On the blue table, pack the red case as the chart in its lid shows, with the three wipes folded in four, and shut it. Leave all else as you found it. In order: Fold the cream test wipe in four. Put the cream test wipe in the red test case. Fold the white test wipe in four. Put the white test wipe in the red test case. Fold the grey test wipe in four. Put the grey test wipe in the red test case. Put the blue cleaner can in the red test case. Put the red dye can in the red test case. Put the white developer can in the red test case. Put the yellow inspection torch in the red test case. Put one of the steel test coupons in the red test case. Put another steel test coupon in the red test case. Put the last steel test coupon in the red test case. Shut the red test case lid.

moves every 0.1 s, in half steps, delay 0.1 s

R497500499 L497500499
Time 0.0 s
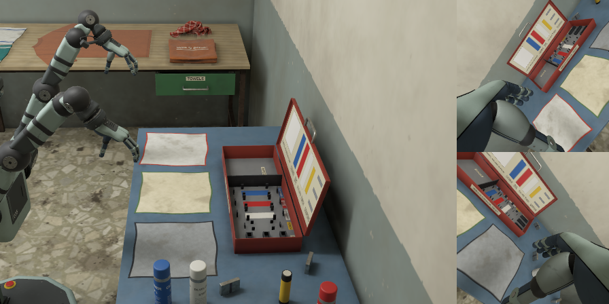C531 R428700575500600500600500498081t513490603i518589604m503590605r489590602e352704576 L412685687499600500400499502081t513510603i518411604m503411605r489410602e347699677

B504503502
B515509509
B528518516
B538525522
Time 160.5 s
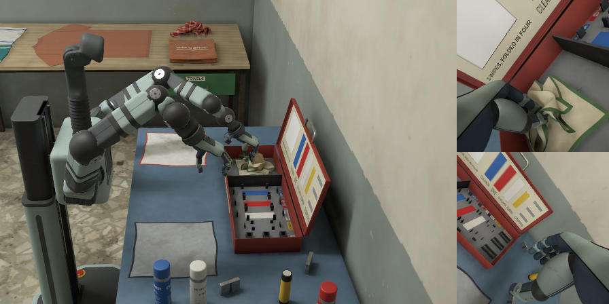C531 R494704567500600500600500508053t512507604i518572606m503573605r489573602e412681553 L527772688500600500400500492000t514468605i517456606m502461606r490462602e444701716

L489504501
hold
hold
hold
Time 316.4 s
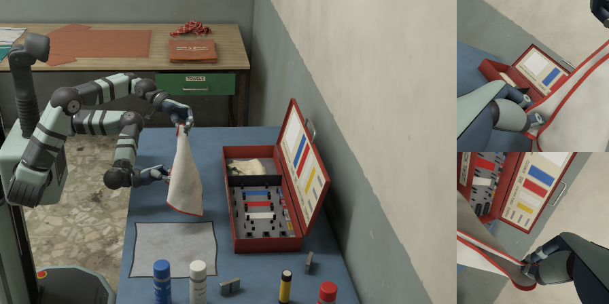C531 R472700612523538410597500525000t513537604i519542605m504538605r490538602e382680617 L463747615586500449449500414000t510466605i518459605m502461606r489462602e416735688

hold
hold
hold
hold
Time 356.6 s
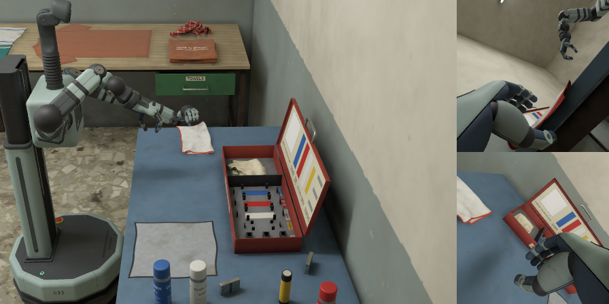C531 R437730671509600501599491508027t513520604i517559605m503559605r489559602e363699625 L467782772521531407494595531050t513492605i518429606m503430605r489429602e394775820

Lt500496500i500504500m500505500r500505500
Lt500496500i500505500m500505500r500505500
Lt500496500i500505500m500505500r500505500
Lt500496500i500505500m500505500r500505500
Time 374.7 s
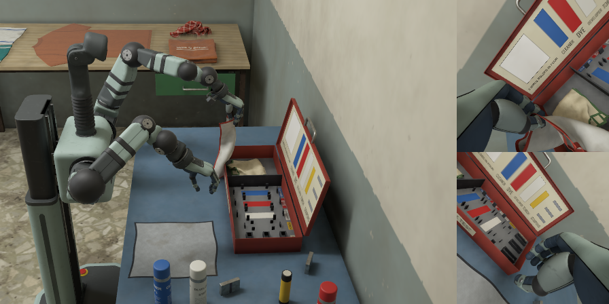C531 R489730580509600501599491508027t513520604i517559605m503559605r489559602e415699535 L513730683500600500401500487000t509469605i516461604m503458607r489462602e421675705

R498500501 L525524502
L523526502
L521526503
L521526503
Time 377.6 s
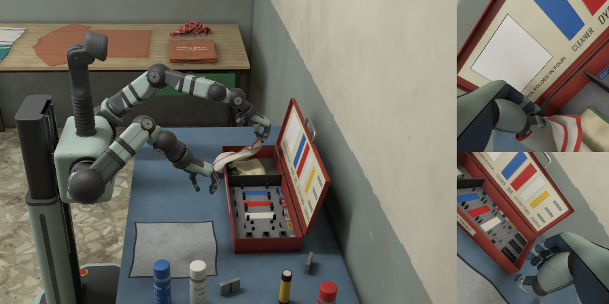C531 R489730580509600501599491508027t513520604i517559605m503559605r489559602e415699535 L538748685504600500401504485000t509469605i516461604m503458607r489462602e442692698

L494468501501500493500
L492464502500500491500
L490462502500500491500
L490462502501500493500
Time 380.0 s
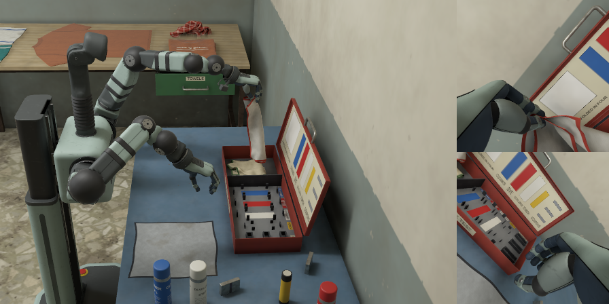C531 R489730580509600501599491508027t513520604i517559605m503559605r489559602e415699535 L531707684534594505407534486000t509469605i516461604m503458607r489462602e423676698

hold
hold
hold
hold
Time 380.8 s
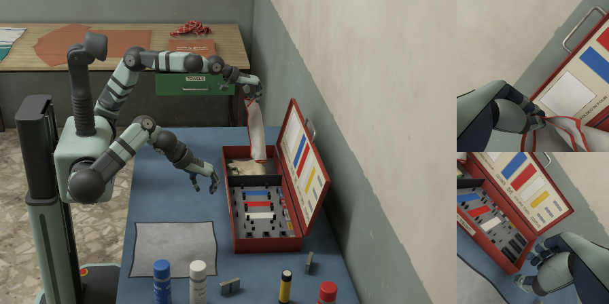C531 R489730580509600501599491508027t513520604i517559605m503559605r489559602e415699535 L531707684534594505407534486000t509469605i516461604m503458607r489462602e423676698

hold
hold
hold
hold
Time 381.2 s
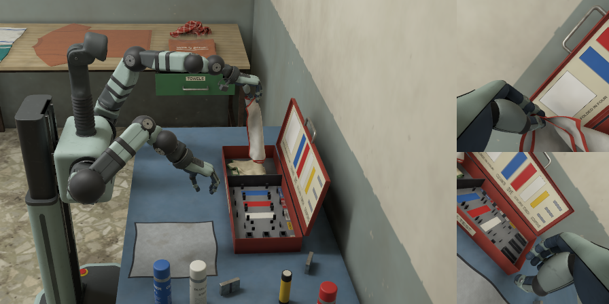C531 R489730580509600501599491508027t513520604i517559605m503559605r489559602e415699535 L531707684534594505407534486000t509469605i516461604m503458607r489462602e423676698

hold
hold
hold
hold
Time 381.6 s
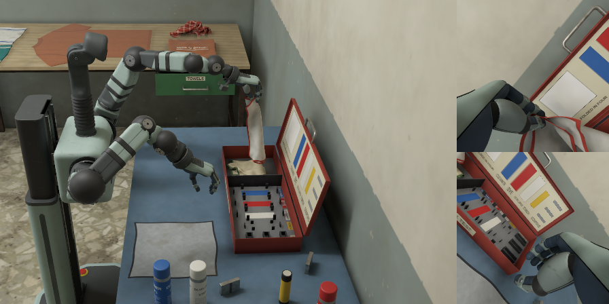C531 R489730580509600501599491508027t513520604i517559605m503559605r489559602e415699535 L531707684534594505407534486000t509469605i516461604m503458607r489462602e423676698

hold
hold
hold
hold
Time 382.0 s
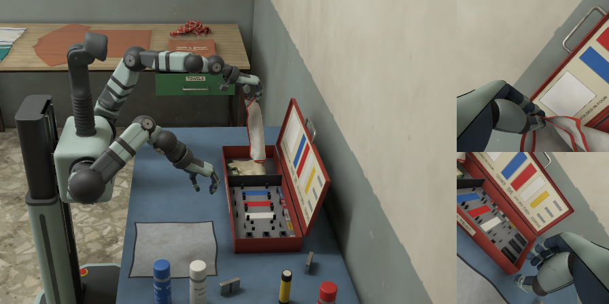C531 R489730580509600501599491508027t513520604i517559605m503559605r489559602e415699535 L531707684534594505407534486000t509469605i516461604m503458607r489462602e423676698

hold
hold
hold
hold
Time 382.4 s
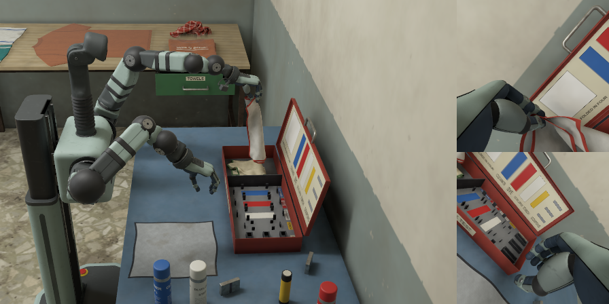C531 R489730580509600501599491508027t513520604i517559605m503559605r489559602e415699535 L531707684534594505407534486000t509469605i516461604m503458607r489462602e423676698

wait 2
L485496500498500505500
L471496500498500510500
L462494500498500514500
L458494500499500516500
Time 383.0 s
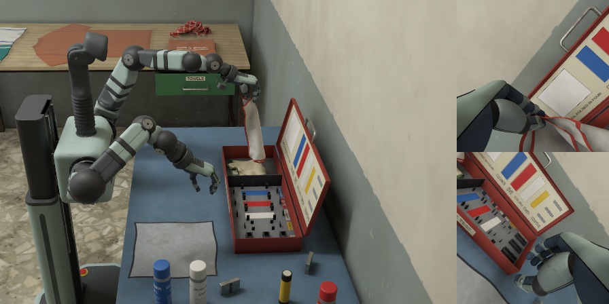C531 R489730580509600501599491508027t513520604i517559605m503559605r489559602e415699535 L528707684529596504405529486000t509469605i516461604m503458607r489462602e422675698

L457496498497500517500
L457496498497500517500
L455496499498500519500
L453498498497500521500
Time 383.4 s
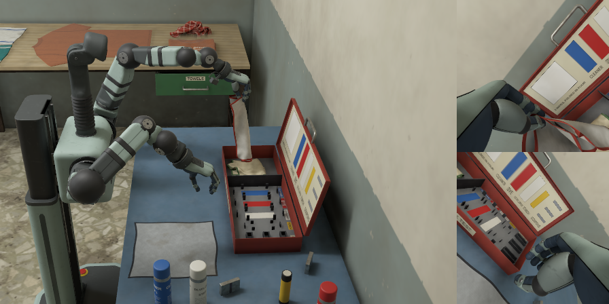C531 R489730580509600501599491508027t513520604i517559605m503559605r489559602e415699535 L518706683516599502402517485000t509469605i516461604m503458607r489462602e418673698

L453498498497500521500
L453498499497500521500
L452498500497500521500
L453500499498500523500
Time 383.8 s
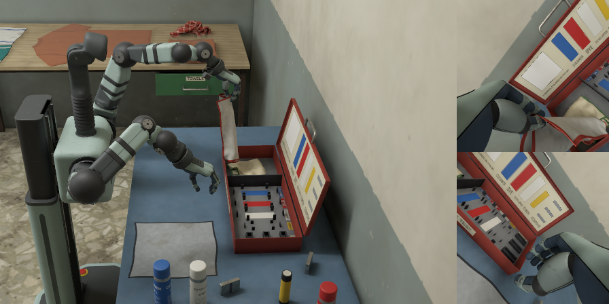C531 R489730580509600501599491508027t513520604i517559605m503559605r489559602e415699535 L508706682500600500401500485000t509469605i516461604m503458607r489462602e414672697

L453502499497500526500
L455504499495500527500
L455506499495500527500
L456510500497500528500
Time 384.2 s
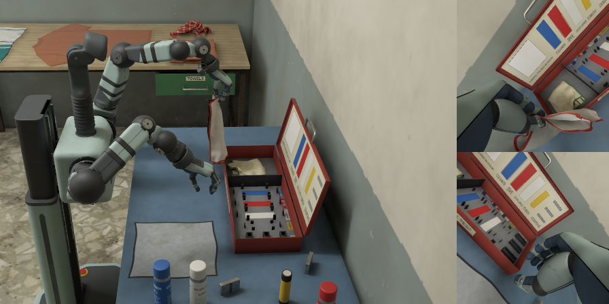C531 R489730580509600501599491508027t513520604i517559605m503559605r489559602e415699535 L497706681481598496403481485000t508469605i516461604m503458607r489462602e413671695

L456512500497500528500
L458514500497500526500
L460514499497500526500
L462516500497500526500
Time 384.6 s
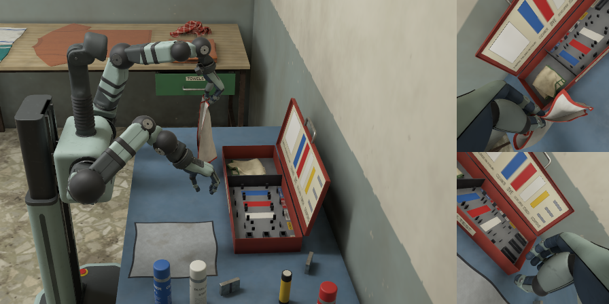C531 R489730580509600501599491508027t513520604i517559605m503559605r489559602e415699535 L488709681462592494409461486000t508469605i516461604m503458608r489462602e413671692

L464518499496500524500
L467520500495500522500
L470520501497500521500
L472520502497500521500e513506490
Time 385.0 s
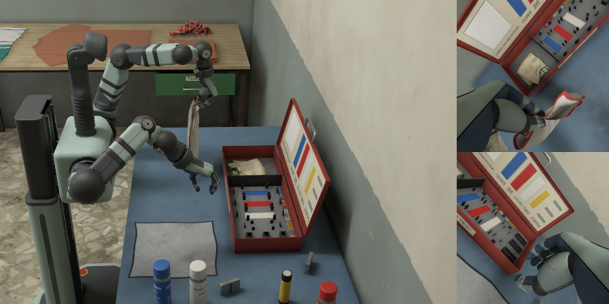C531 R489730580509600501599491508027t513520604i517559605m503559605r489559602e415699535 L480713680446583491417445488000t508469605i516461604m503458608r489462602e413672692

L474518501498500519500
L478518499498500519500
L478516501497500517500
L481514502498500514500
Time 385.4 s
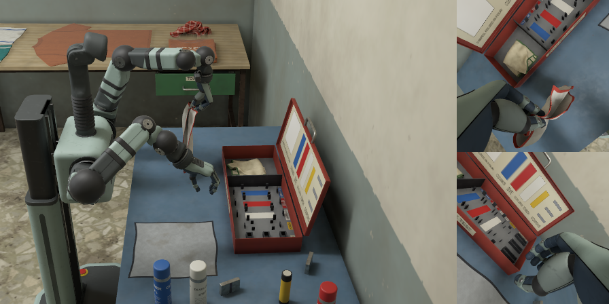C531 R489730580509600501599491508027t513520604i517559605m503559605r489559602e415699535 L474717679434574490427433489000t508469605i516461604m503458608r489462602e415673691

L487508501
L494502501499500503500
hold
hold
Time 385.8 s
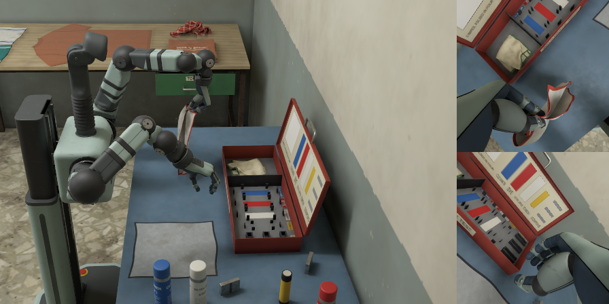C531 R489730580509600501599491508027t513520604i517559605m503559605r489559602e415699535 L472718679430571489430429489000t508469605i516461604m503458608r489462602e415673691

hold
hold
hold
hold
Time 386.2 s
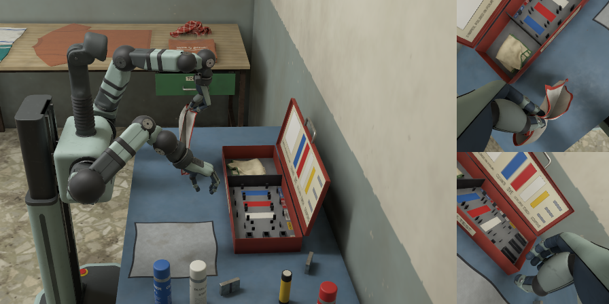C531 R489730580509600501599491508027t513520604i517559605m503559605r489559602e415699535 L472718679430571489430429489000t508469605i516461604m503458608r489462602e415673691

hold
hold
hold
hold
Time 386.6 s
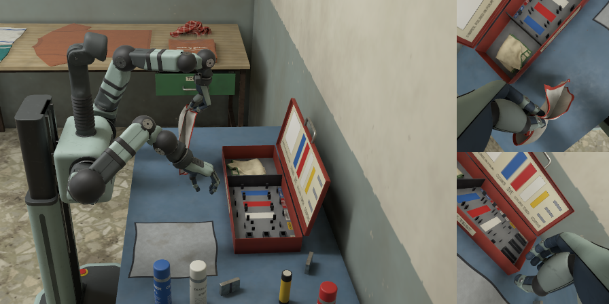C531 R489730580509600501599491508027t513520604i517559605m503559605r489559602e415699535 L472718679430571489430429489000t508469605i516461604m503458608r489462602e415673691

hold
hold
hold
hold
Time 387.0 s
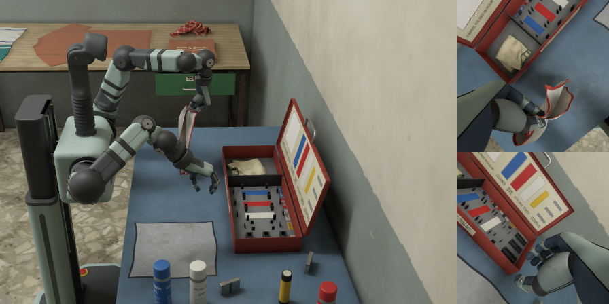C531 R489730580509600501599491508027t513520604i517559605m503559605r489559602e415699535 L472718679430571489430429489000t508469605i516461604m503458608r489462602e415673691

hold
hold
L503508503
L509516505
L511520506501502497500
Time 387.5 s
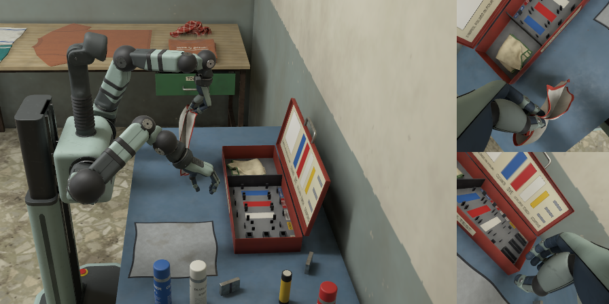C531 R489730580509600501599491508027t513520604i517559605m503559605r489559602e415699535 L473719679430571489430429489000t508469605i516461604m503458608r489462602e416673691

L513520505
L513520505
L515522504
L516524506499500498500
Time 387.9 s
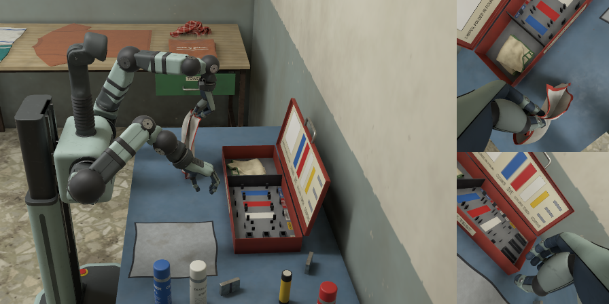C531 R489730580509600501599491508027t513520604i517559605m503559605r489559602e415699535 L477724680431571490429430490000t508469605i516461604m503458608r489462602e419674693

L519524507501502497500
L519524507501502497500
L520524504
L522524505500500496500
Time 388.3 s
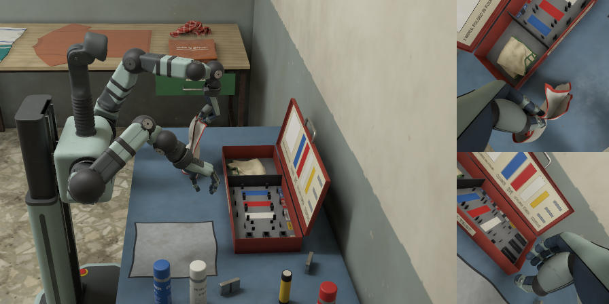C531 R489730580509600501599491508027t513520604i517559605m503559605r489559602e415699535 L481730681432572491428431490000t508469605i516461604m503458608r489462602e423676694

L522524505500502496500
L525524506499502494500
L525524506501500493500
L527524505500500491500
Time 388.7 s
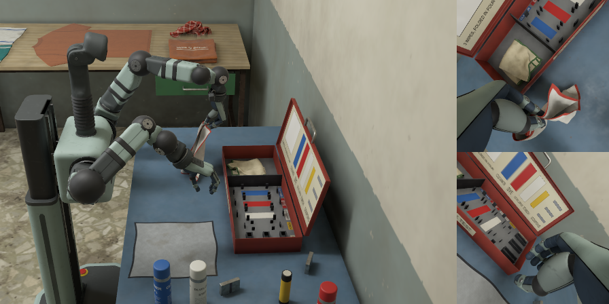C531 R489730580509600501599491508027t513520604i517559605m503559605r489559602e415699535 L487736682434575492426434491000t508469605i516461604m503458608r489462602e427679695

L529524504500502491500
L529524506502502490500
L531524505502500490500
L531522505500500491500
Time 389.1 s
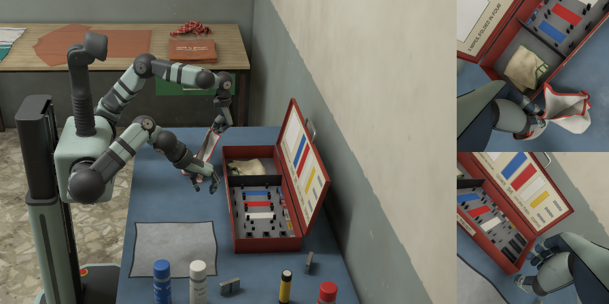C531 R489730580509600501599491508027t513520604i517559605m503559605r489559602e415699535 L494741683439579493421439491000t508469605i516461604m503458608r489462602e431682697

L533518505499502489500
L533516505500502487500
L533516505502500486500
L533516505501500484500
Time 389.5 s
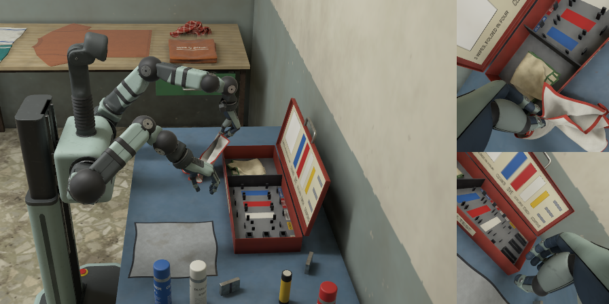C531 R489730580509600501599491508027t513520604i517559605m503559605r489559602e415699535 L503746684446584494416446491000t508469605i516461604m503458608r489462602e435685697

L535514504501500484500
L536514506502500486500
L535512504502502486500
L533510505501502484500
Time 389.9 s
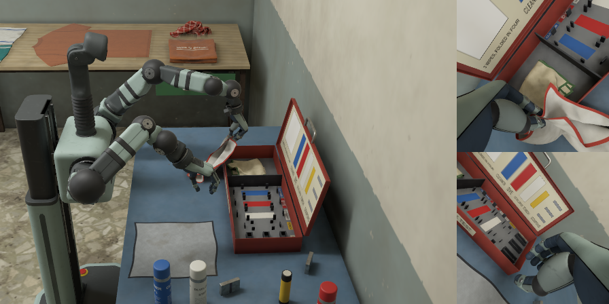C531 R489730580509600501599491508027t513520604i517559605m503559605r489559602e415699535 L511750684456590496411455491000t508469605i516461604m503458608r489462602e438688698

L533508505500500485500
L533508505500500485500
L531508505502502486500
L530506504502502486500
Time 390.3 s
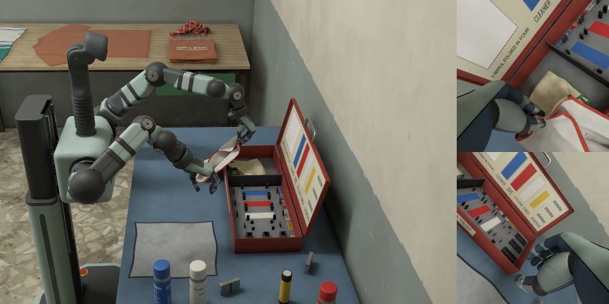C531 R489730580509600501599491508027t513520604i517559605m503559605r489559602e415699535 L519752685466594497406466491000t508469605i516461604m503458608r489462602e441690698

L530504504501500484500
L529504504500500487500
L527504505500500487500
L526504503500502487500
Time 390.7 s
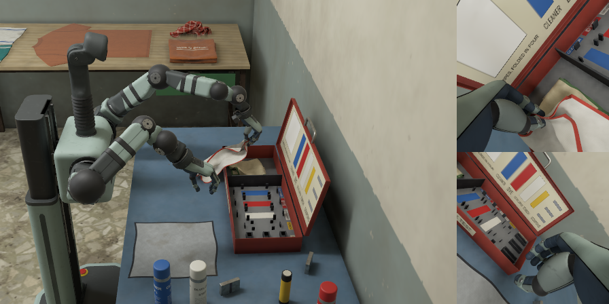C531 R489730580509600501599491508027t513520604i517559605m503559605r489559602e415699535 L527753686476597498403476491000t508469605i516461604m503458608r489462602e443693698

L526504503500502487500
L524502504501500488500
L521500503501500488500
L521500503499500489500
